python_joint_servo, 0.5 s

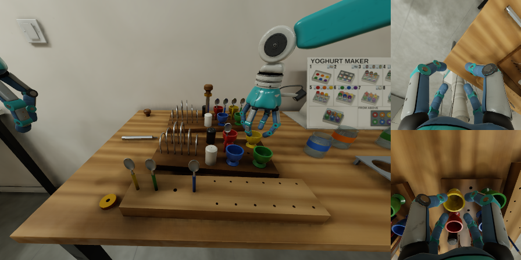R joints 84 42 -92 81 95 -70 -74, 518 -182 82, -1 1 -100, -63 78 1, 47, tips 0 -29 123, 30 0 123, 0 31 123, -30 0 123. L joints 107 82 -114 127 -81 63 50, 364 314 180, 1 -1 -100, 99 -15 1, 49, tips 0 31 123, 31 0 123, 0 -31 123, -32 0 123. Torso joints 446. Base. Head 0 30. Camera 167 0 283, 86 0 -50, 0 -100 0
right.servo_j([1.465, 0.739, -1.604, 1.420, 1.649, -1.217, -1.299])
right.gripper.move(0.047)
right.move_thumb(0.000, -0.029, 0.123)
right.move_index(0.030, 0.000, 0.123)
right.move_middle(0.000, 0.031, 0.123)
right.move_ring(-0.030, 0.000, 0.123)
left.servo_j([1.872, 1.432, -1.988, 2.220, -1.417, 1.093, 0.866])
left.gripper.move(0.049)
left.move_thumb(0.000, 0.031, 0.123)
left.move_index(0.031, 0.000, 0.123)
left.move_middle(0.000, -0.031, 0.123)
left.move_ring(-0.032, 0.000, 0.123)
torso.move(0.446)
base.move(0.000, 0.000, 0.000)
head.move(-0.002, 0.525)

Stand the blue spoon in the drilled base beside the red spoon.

right.servo_j([1.565, 0.805, -1.593, 1.786, 1.630, -1.249, -1.106])
right.gripper.move(0.028)
right.move_thumb(0.000, -0.020, 0.121)
right.move_index(0.018, 0.000, 0.121)
right.move_middle(0.000, 0.019, 0.121)
right.move_ring(-0.018, 0.000, 0.121)
left.servo_j([1.870, 1.431, -1.989, 2.219, -1.419, 1.091, 0.866])
left.gripper.move(0.050)
left.move_thumb(0.000, 0.031, 0.122)
left.move_middle(0.000, -0.031, 0.122)
torso.move(0.447)
base.move(0.000, 0.000, -0.001)
